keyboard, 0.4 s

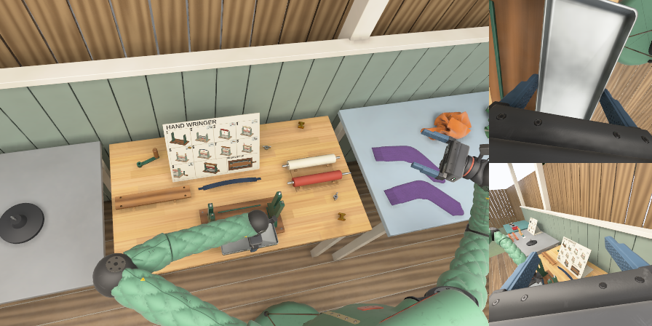R 616 821 498, -90 7 43, 42 -13 90, 110. L 158 1373 362, -1 100 0, 22 0 -98, 100. Base. Camera 1462, 9 89 46, 100 -10 0

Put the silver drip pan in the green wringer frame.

R> a1 r1 s2 L> a1 f3 w4 x6
